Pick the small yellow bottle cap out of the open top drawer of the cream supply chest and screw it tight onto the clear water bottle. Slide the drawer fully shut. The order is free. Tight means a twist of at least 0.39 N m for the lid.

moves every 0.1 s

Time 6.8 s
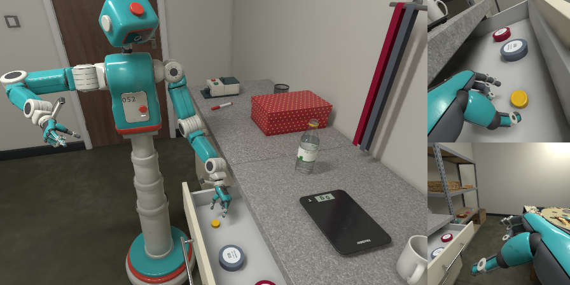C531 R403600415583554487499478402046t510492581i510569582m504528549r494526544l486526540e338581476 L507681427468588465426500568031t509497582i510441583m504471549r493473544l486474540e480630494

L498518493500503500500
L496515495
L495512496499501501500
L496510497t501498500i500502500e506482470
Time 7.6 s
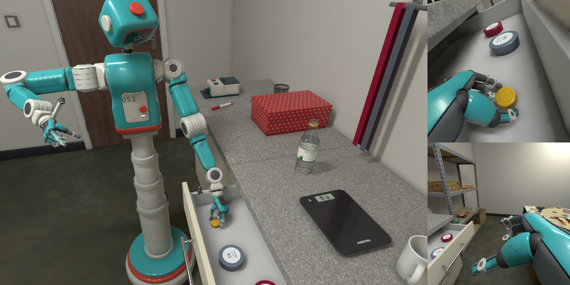C531 R403600415583554487499478403046t510492581i510569582m504528549r494526544l486526540e338581476 L504690423468588466428500570021t510490582i510448583m504471549r493473544l486474540e484621478

Lt500496500i500505500
Lt500496500i500505500
Lt500499500i500502500
Lt501492499i501507499m500500499r500500499l500500499
Lt501486497i502513497m500500498r500500498l500500498
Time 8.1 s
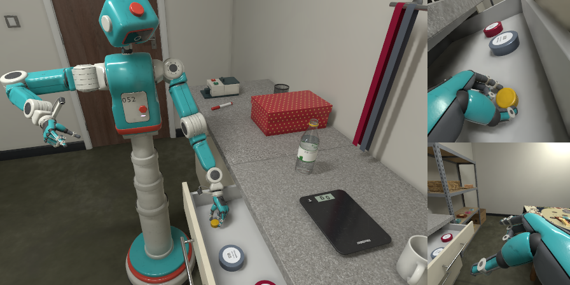C531 R403600415583554487499478403046t510492581i510569582m504528549r494526544l486526540e338581476 L504690423467588466428500570018t510489582i510450583m504471549r493473544l486474539e484621478

Lt501483496i502516496
Lt501483496i502517495m500500498r500500498l501500498
L502498503m500500498r500500498
L504498505m500500498l501500498e501503507
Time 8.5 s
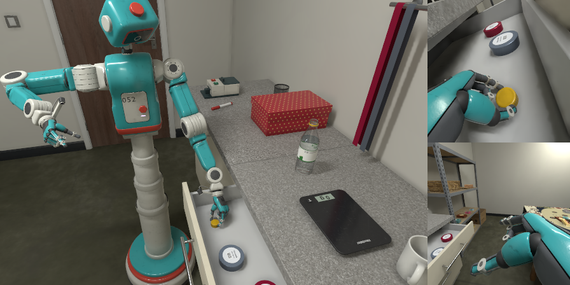C531 R403600415583554487499478403046t510492581i510569582m504528549r494526544l486526540e338581476 L504690423467588466428500570016t510487582i511451583m504471547r493473542l486474537e484621478

L507495507m500500498r500500498e502509518
L506492508e504512526
L505489509e505510526
L504486508t502483496i501516496m500500498r500500498l500500499e504507523
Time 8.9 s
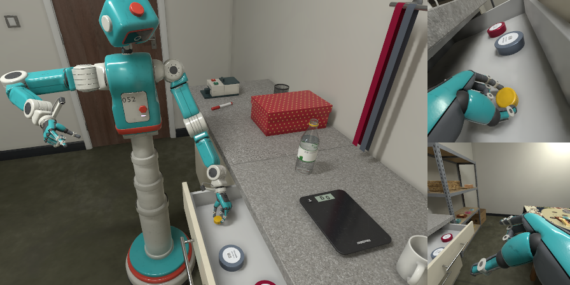C531 R403600415583554487499478403046t510492581i510569582m504528549r494526544l486526540e338581476 L507688426467588467429500570016t510488582i511452583m504471545r494474540l486474536e486626488

L504483506
R500499501 L503481503
L501479499501499502500
L497477488503500505500m500500499r500499499l500499499
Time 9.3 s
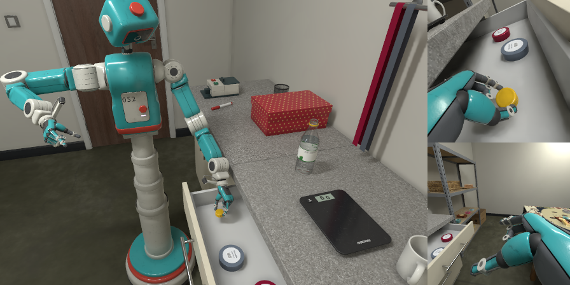C531 R403600415583554487499478403046t510492581i510569582m504528549r494526544l486526540e338581476 L508680427467588467428499570016t510487582i510451583m504471543r494474538l486474535e486628495

L496474476503499507500
L501468464499494504500
L506464459493489500500
L511466463488487495500
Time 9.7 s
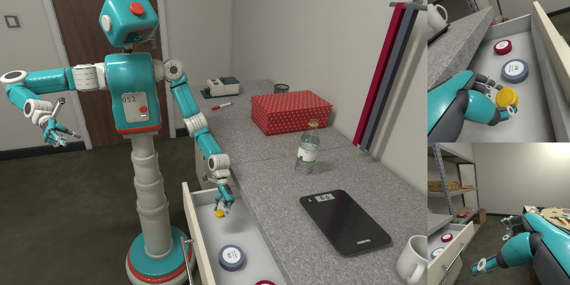C531 R403600415583554487499478402046t510492581i510569582m504528549r494526544l486526540e338581476 L509667412465586462423496564016t511487582i510451583m504471542r494473537l486473534e486624485

L514470471487489492500
L515476481488492493500
L514482489489495496500
L514485493491495497500
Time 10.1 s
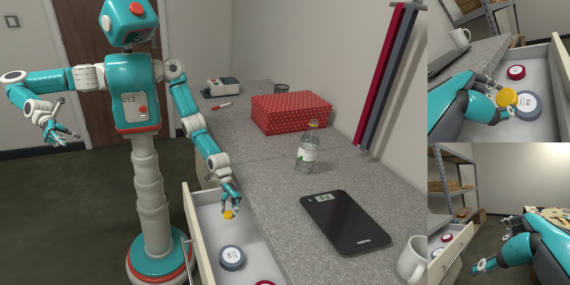C531 R403600415583554487499478403046t510492581i510569582m504528549r494526544l486526540e338581477 L514658403478581446416512553016t511487582i510451583m504471542r494473537l486473534e485621479

L514487495492495497500
L515487497493494496500
L516488499493493497500
L517488500494493498500
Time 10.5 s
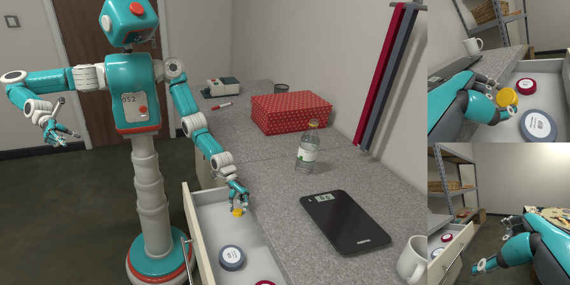C531 R403600415583554487499478402046t510492581i510569582m504528549r494526544l486526540e338581476 L522651400487574434413523543016t511487582i510451583m504471542r494473537l486473534e485620477

L518488501494493499500
L521486503495491499500t500483496m500499499r500499499l500499500
L525484505497488500500
L532479507500483501500
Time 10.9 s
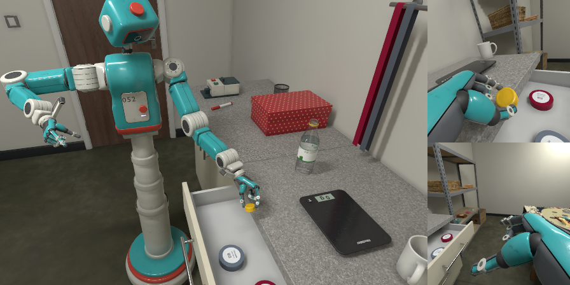C531 R403600415583554487499478403046t510492581i510569582m504528549r494526544l486526540e338581477 L530647400496570429409527531016t510487582i510451583m504471542r494472537l486473534e486617474

L538474511504477503500
L542468516508472504500
L544463522511471505500
L543458529511474506500
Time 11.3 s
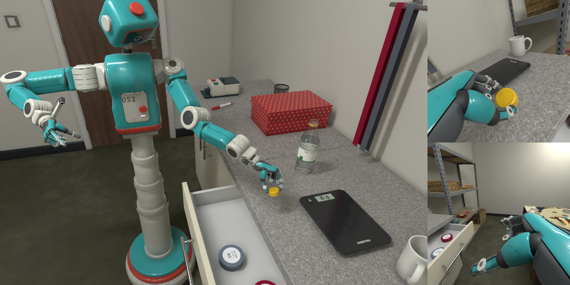C531 R403600415583554487499478402046t510492581i510569582m504528549r494526544l486526540e338581477 L549633405519577439402520495017t509487582i510451583m504470541r494472537l486472534e488606466

L540456535510479507500
L536457539509484508500
L533459542508489508500
L532461544506493507500
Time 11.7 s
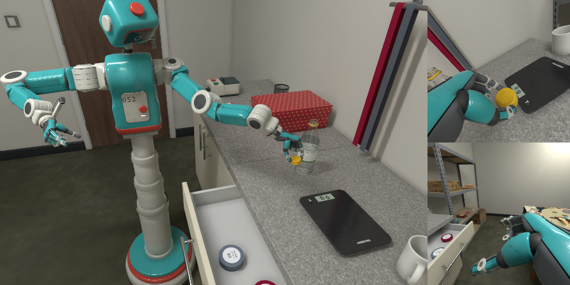C531 R403600415583554487499478403046t510492581i510569582m504528549r494526544l486526540e338581477 L564618419523586454404512474017t509487582i510451583m504470541r494472537l486472534e498592466

L531463546504495507500
L530467549502497506500
L528473551500499504500
L526480551498499502500
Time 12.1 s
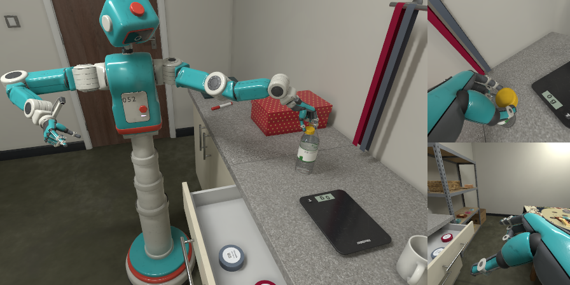C531 R403600415583554487499478403046t510492581i510569582m504528549r494526544l486526540e338581477 L579602441517590459405503468017t509487582i510451583m504470541r494472537l486472534e509581474

L522486546497499502500
L514492533497500501500
L507496520498500500500
L502498509
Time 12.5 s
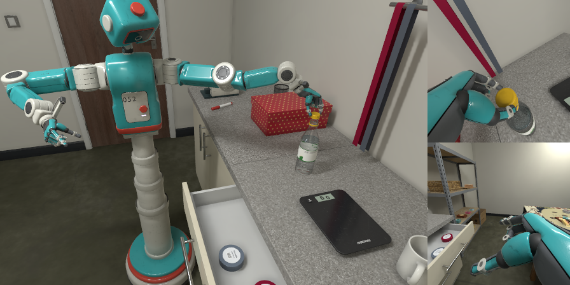C531 R404599415583554487499478403046t510492581i510569582m504528549r494526544l486526540e338581476 L586598454515588456405500468017t509487582i510451583m504470541r494472537l486472534e514576483

L499499503
hold
hold
hold
L498502502
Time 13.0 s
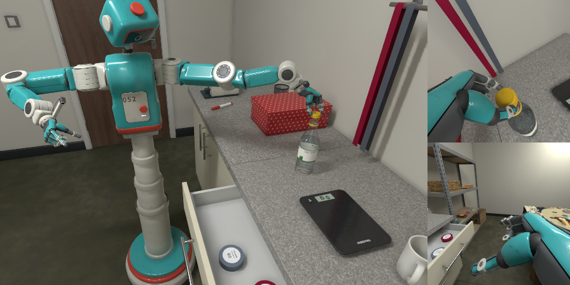C531 R404600415583554487499478403046t510492581i510569582m504528549r494526544l486526540e338581476 L587598455516588456405500468017t509487582i510451583m504470541r494472537l486472534e514576484

L498504502
L498505502
L498506501
L498505501
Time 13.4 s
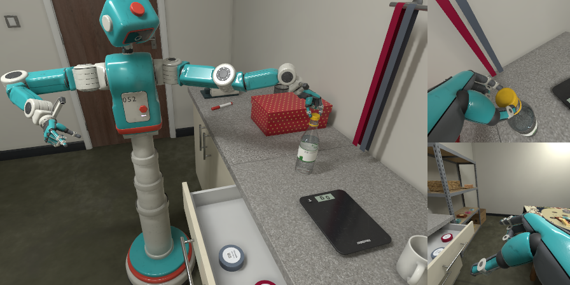C531 R404600415583554487499478403046t510492581i510569582m504528549r494526544l486526540e338581476 L587600456516588456405500468017t509487582i510451583m504470541r494472537l486472534e514578483

L498504502
L498504502
L498504501
L498504501
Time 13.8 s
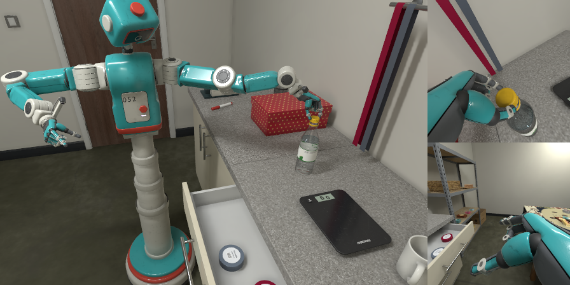C531 R404600415583554487499478403046t510492581i510569582m504528549r494526544l486526540e338581476 L587602456516588456405500468017t509487582i510451583m504470541r494472537l486472534e514580483

L498504502
hold
hold
hold
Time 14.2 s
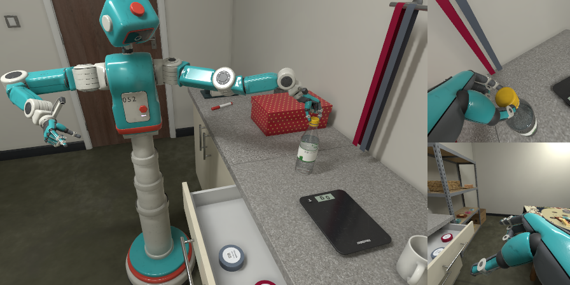C531 R403600415583554487499478403046t510492581i510569582m504528549r494526544l486526540e338581476 L587603456516588456405500468016t510487582i510451583m504470541r494472537l486472534e514581483

hold
Lt502488497i502513497
Lt501496499i501504499
Lt500501500i500499500
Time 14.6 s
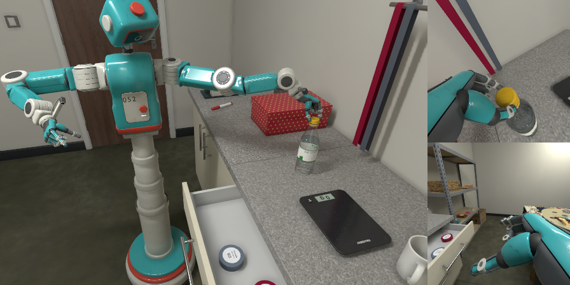C531 R403600415583554487499478403046t510492581i510569582m504528549r494526544l486526540e338581476 L587603456516588456405500468017t511488582i510451583m504470541r494472537l486472534e514581483

L498500501t499503500i499497500
Lt499505500i499495500
Lt499512500i500488500m500501503r500500502l500501502
Lt500509500i501491500m500501505r500501502
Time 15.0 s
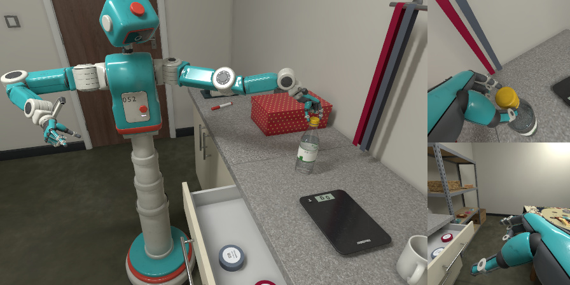C531 R404600415583554487499478403046t510492581i510569582m504528549r494526544l486526540e338581476 L587604456516588456405500468026t510493582i509445583m504470542r494472537l486472534e514581483

Lm500501505r500501505l500501503
L498499503t500503500i500498500m500500505r500500503l501502503
L495497510r500500502
L492495518t500503500i500497500r500500501l500500501
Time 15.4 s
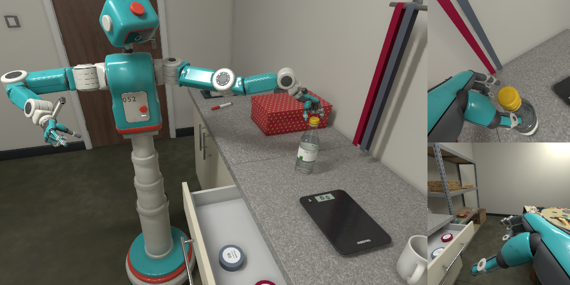C531 R404600415583554487499478403046t510492581i510569582m504528549r494526544l486526540e338581476 L587603457516588456405500467036t509500582i510438583m504471548r494473541l486475538e513583482

L490495524r500500501l500500501
L489495528t500503500i500497500
L490497525r500500501l500500501
L492498520l500500501
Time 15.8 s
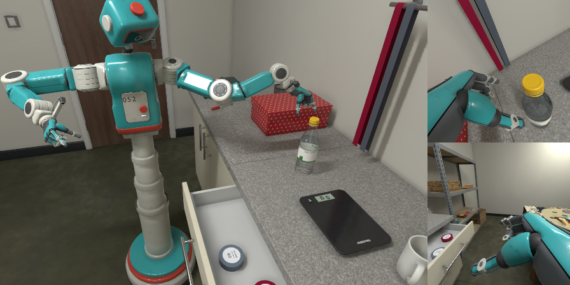C531 R403600415583554487499478403046t510492581i510569582m504528549r494526544l486526540e338581476 L583602466516588456405501468040t509503582i510435583m504471549r494473542l486474539e511591479

L495499511r500500501
Lr500501501
hold
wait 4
L498499501
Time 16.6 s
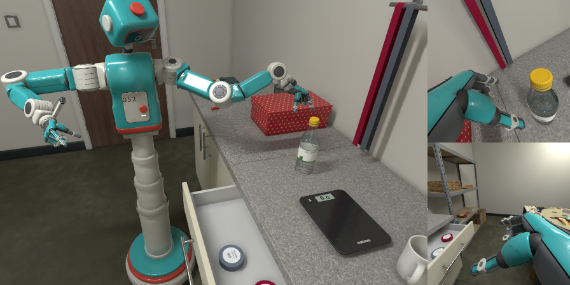C531 R403600415583554487499478403046t510492581i510569582m504528549r494526544l486526540e338581476 L582602470516588456405500468041t509504582i510434583m504471549r494474543l486474539e510592480

hold
hold
hold
L499500502
L500501503499498499500
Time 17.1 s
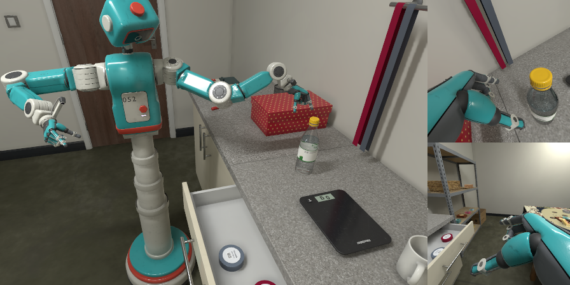C531 R403600415583554487499478403046t510492581i510569582m504528549r494526544l486526540e338581476 L582602470516588456406501467041t509504582i510434583m504471549r494474543l486474539e510592479

L502503505499495498500
L503505508499492497500e500511505
L504507510499490495500e499517509
L505508513499488493500e498519511
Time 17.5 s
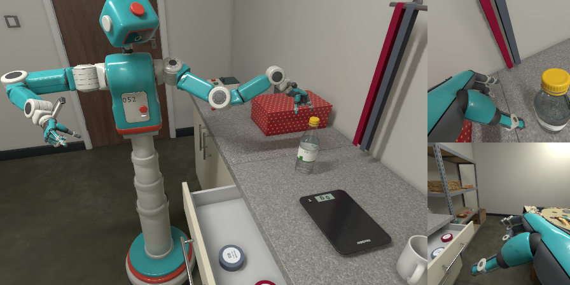C531 R403600415583554487499478403046t510492581i510569582m504528549r494526544l486526540e338581476 L584604473526586457411505456041t509504582i510434583m504471549r494474543l486474539e510597481

L506509514497487491500e497521513
L505509514496487489500e496524517
L504508513495488487500e495525521
L502507511494490485500e494524524
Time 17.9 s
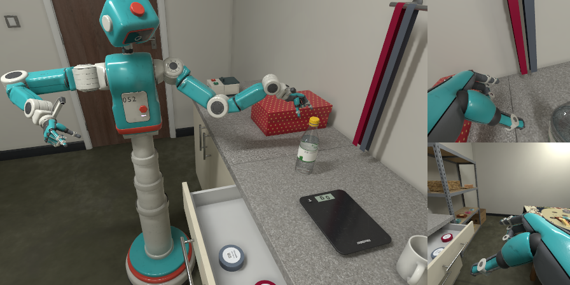C531 R403600415583554487499478403046t510492581i510569582m504528549r494526544l486526540e338581476 L587608478545579459421515441041t509504582i510434583m504471549r494474543l486474539e508606489

L500507508492493485500e493523528
L497508505491496486500e493520531
L494510502490500487500e492517533
L490511500488503489500e491514534
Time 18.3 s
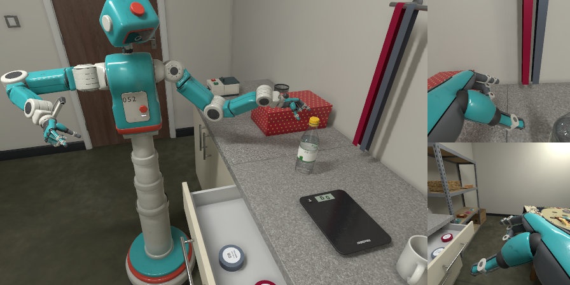C531 R404600415583554487499478403046t510492581i510569582m504528549r494526544l486526540e338581476 L586611480564560452429523434041t509504582i510434583m504471549r494474543l486474539e505615502

L487514498487505492500e492509535
L485516497488507496500e492505534
L484518497488508499500e493501532
L483518498489508501500e494499529
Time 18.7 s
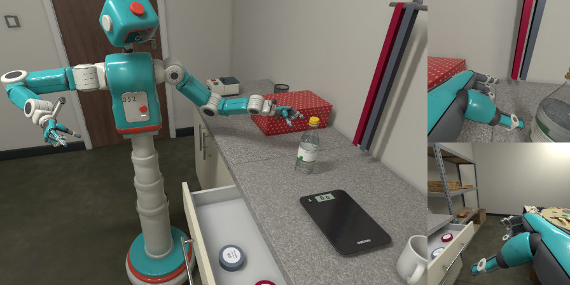C531 R403600415583554487499478403046t510492581i510569582m504528549r494526544l486526540e338581476 L580618478561546436423515438041t509504582i510434583m504471549r494474543l486474539e502618517

L483517499490507503500e494497525
L484516500491506505500e495496521
L486514501492505505500e496496517
L489511501495503504500e498496512
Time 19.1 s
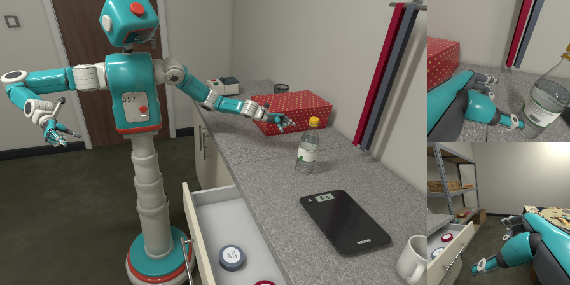C531 R403600415583554487499478403046t510492581i510569582m504528549r494526544l486526540e338581476 L574624477553541426418504443041t509504582i510434583m504471549r494474543l486474539e499617526

L493506501497502503500e499497507
L497502501e500498503
hold
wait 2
Lt501503499i501496498m500499504r499500501
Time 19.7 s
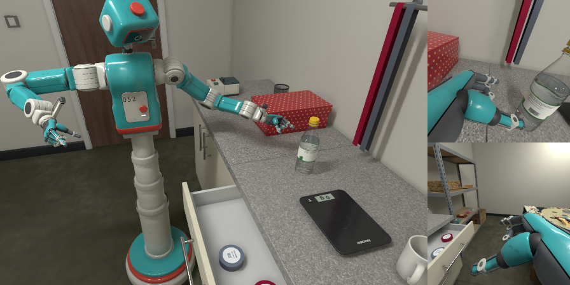C531 R403600415583554487499478403046t510492581i510569582m504528549r494526544l486526540e338581476 L572626477551541424417500444041t509504582i510434583m504471549r494474543l486474539e499616528

Lt501510496i502488494m499490518r499499511l500500505
Lt499516492i503483491m498466527r498480530l499494521
Lt500517489i503484490m499451520r496452529l496470529
Lt499512491i502488492m500453506r499442514l493446513
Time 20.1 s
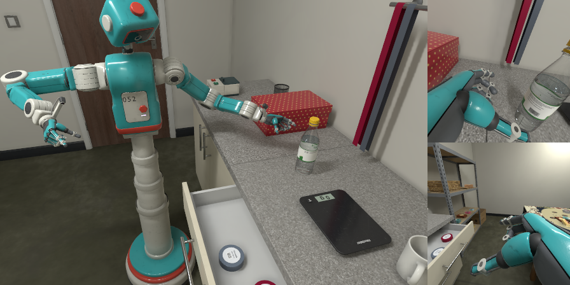C531 R403600415583554487499478403046t510492581i510569582m504528549r494526544l486526540e338581476 L572626477551541424417500444063t510516578i512421577m503454573r492467565l486474553e499616528

Lt501506494m500472496r500455496l494450497
Lm500485494l497469485
Lr501492495l500490490
L500500500l500496495
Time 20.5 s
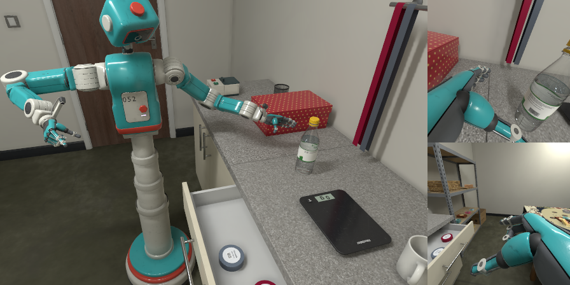C531 R403600415583554487499478403046t510492581i510569582m504528549r494526544l486526540e338581476 L572626477551541424417500444063t510524570i513413570m503413571r492413569l479419556e499616528

L503500496500501500500
L508500491500503500500
L514503483500504500500
L518505477500503500500t500498502i500506504m500505504r500505504l501503504
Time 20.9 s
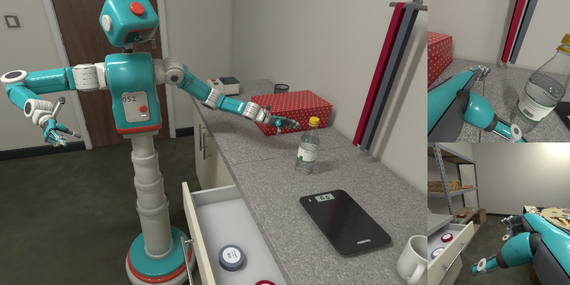C531 R403600415583554487499478403046t510492581i510569582m504528549r494526544l486526540e338581476 L575627473548541422415500447063t510524570i513413570m503412570r492412568l479417554e502614524

L519509473t500496504
L517513473i500506504m500510507r500508506l502507508
L515512475i501505504m500505504l501504504
L512509479t500496503m500505503r500505503l501504504
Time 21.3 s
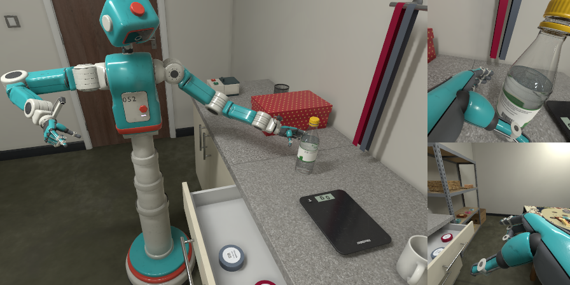C531 R404600415583554487499478402046t510492581i510569582m504528549r494526544l486526540e338581476 L583632461547541422414500448063t510521574i514419575m503420577r492419574l481423561e507613508

L510505483t500495504i500504503m500503502r500504503l500502502
L507503487t499498502i500506504m500505503r500505503l500507505
L504501492t500498501i500506503r500505503l500509506
L501499496t500497501i500507504m500505503r500505503
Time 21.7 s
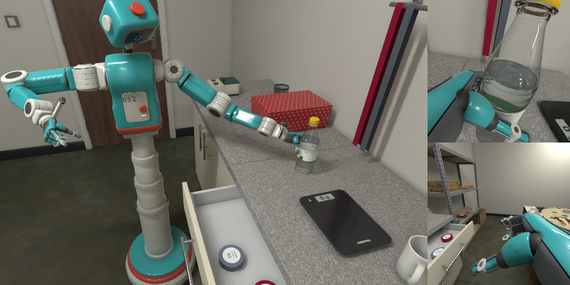C531 R404600415583554487499478403046t510492581i510569582m504528549r494526544l486526540e338581476 L587634455547541422414500448063t510517577i514425580m503425580r492425577l481430566e509609497

Lt500496502i500507503m500505503r500505503
L499499501t500496502i500501500m500505502r500505502
Lt500496502i500499499m500505501r500505501
Lt500496502m500505501r500505500l500496498
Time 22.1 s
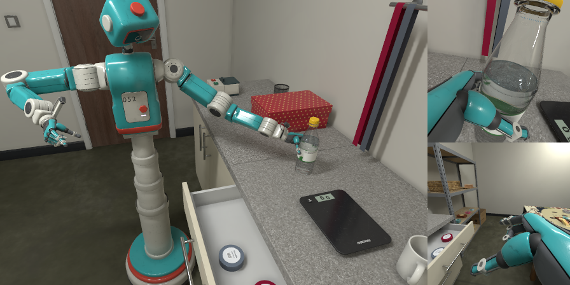C531 R404600415583554487499478403046t510492581i510569582m504528549r494526544l486526540e338581476 L587634454547541422414500448063t510512579i514429581m503430582r492431580l481433569e509609496

Lt500495502m500506500r499505500
Lt500495502m500506500r499506500
Lt500496502m499500500r500501500
Lt499500500m500501500r500501500l500501500
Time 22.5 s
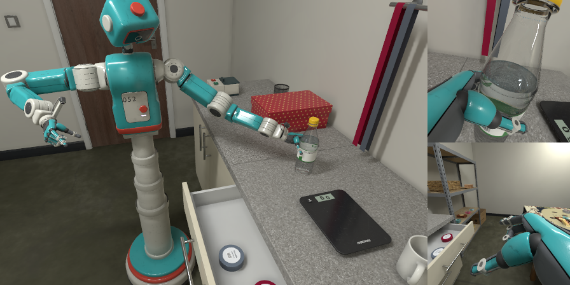C531 R404600415583554487499478403046t510492581i510569582m504528549r494526544l486526540e338581476 L587634454547541422414500448063t510508581i514427580m503435582r492435580l481430567e509609496

Lt500485502i500507502m500505500r500503501l500502501
Lt501468501i499516503m500511500r500506501
Lt502458497i499521503m500514500r500507501l500499500
Lm500516499r501509501
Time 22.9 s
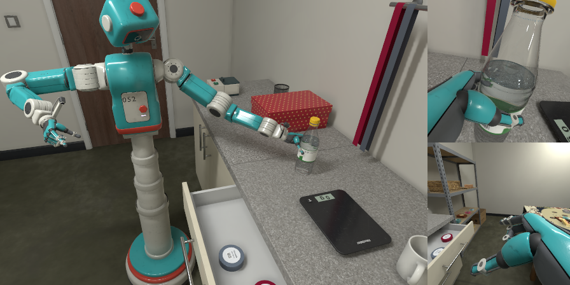C531 R403600415583554487499478403046t510492581i510569582m504528549r494526544l486526540e338581476 L587634454547541422414500448055t510500583i513434582m502435583r491435580l481431567e509609496

R500499499501500500500t500501500i500499500 L499498502t502461492i500521502m501522496r501510501l501500500
R499496491507501498500 L499495503i500520502l500502501
R500492483513501495500t500503501i500497501 L498491504t501463492m501520497
R502492479519501490500 L494485505t502462492i500517501m500518497
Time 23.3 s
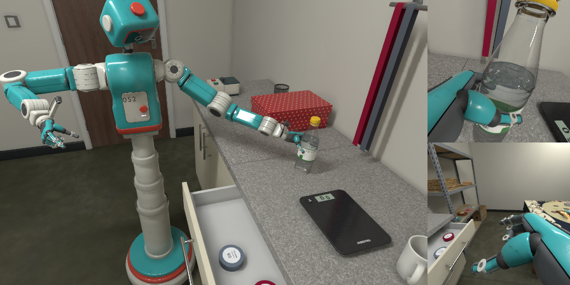C531 R404598411585552491498488401044t510494581i510568582m504528549r494526544l486526540e339580472 L587632455547541422414500448050t509499583i513438583m503439583r492438581l481432568e509610498

R503495478524502484500t500504501i500496501 L489481505499501499500
R504497478526505480500t500514502i500486502m500500499r500500499l500500499 L483482501499505499500e501502525
R507498479527507479500t500503500i500497500m500501500r500501500 L478486496500510500500t505462492r500507500l500499499
R510500481526508478500t500512501i500489501m500500499r500500499 L473493491500517500500
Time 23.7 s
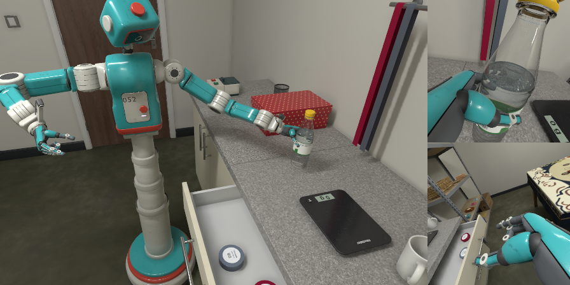C531 R407596402596529501493525404030t510503583i510558584m504529549r494526543l486526539e343579463 L581626455541541419411500455049t508498583i513439584m502439583r491438581l481432568e509611509

R511502482524510477500t501525497i502476497m500500498r500500498l501500498 L470498488500522500500
R512504484522511476500t500506500i500495500m501500500r499500500l501500500 L468501486500524500500
R514505486521512476500t501512497i501488497m500500499r500500499l500501499 L469501486500523500500
R515506488520514476500t500481499i499520499m500500502r500500501l500500501 L469501485499523500500
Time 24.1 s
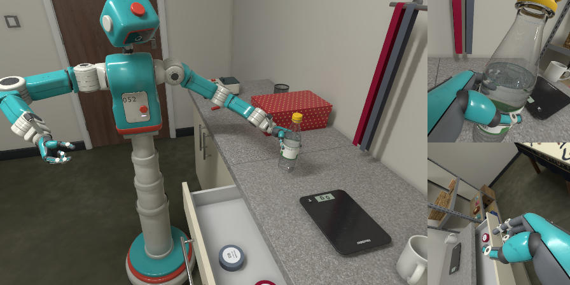C531 R413597394599496490495558419012t510515583i511546583m504529548r493527542l486526538e347580455 L568627448513541410401500486049t510498583i513439584m502439583r491439581l481431567e510607518

R516506490520515476500r500500501l500500501 L468501485499523500500
R518507492519515477500t499483500e516497482 L467500486500523500500
R519508494518516478500 L466499487500523499500
R519509495518518478500 L465499488500523499500
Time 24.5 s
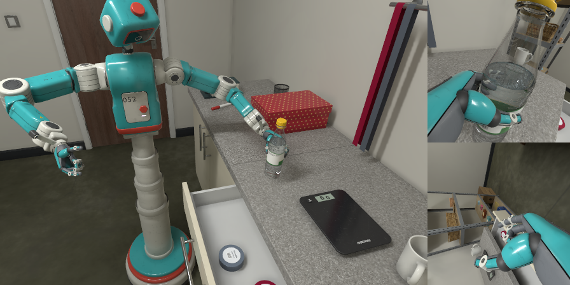C531 R421599389588469463502579439036t510499582i510563583m504528549r493527543l486526539e353579448 L553628441482541410402500519049t510498583i513439584m502439583r491439581l481431567e514599519

R520509497518518478500 L463498489500523500500
R520509499518518479500 L461498491499522500500
R520509501518519480500 L459498492499522500500
R520508503518519481500 L457498493500523499500
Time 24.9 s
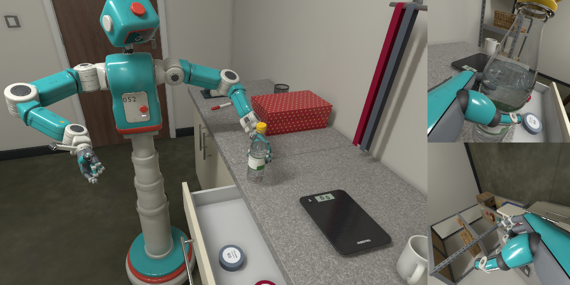C531 R429603387562460432515590460037t510498582i510563582m504529549r493527543l486526539e363581441 L537629437454540421413499550049t510498583i513439584m502440583r491439581l481431567e516593517

R520508504518519482500 L456499495500523499500
R520507505518518483500 L455501496499523500500t503463492i500515501m502516498r501507500l500499500
R519506507519518483500 L454503497499523500500
R518505508520518484500 L453504497499523499500
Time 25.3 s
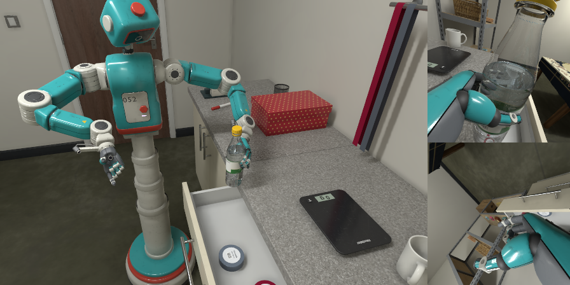C531 R438607388530470410531593479037t510498582i510563582m504529549r493527543l486526539e375584436 L517631434431540440435499576049t510498583i513438584m502439583r491439581l481430567e517592514

R517504509521517486500 L454505497500522499500l501501501
R515503510522516487500 L454506496500522500500
R514502511522516487500 L454506496499522500500t503463492i500515501r500507500l500502501
R513500511523516488500 L453506495499522499500
